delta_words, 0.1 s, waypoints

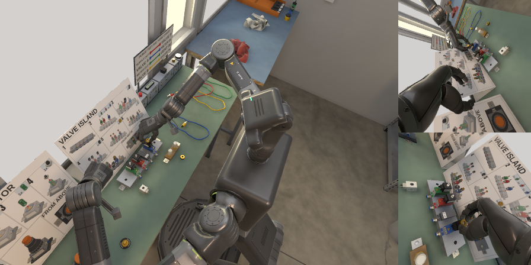R -68 966 649, 0 100 0, -96 0 -29, 12, tips 16 35 123, 23 60 124, 6 63 125, -10 40 64, -21 39 58. L -214 847 379, -42 89 19, -41 0 -91, 50, tips 15 -15 124, 24 -79 126, 6 -79 125, -10 -40 66, -22 -39 59. Base. Camera 1065, 14 79 59, 99 -17 0

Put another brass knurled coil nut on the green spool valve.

R left 1 cw 11 close 12t501515495i499494498m500489495r500500497l501500498 L right 0 close 1t500500500r500500500l500500500 B500500500
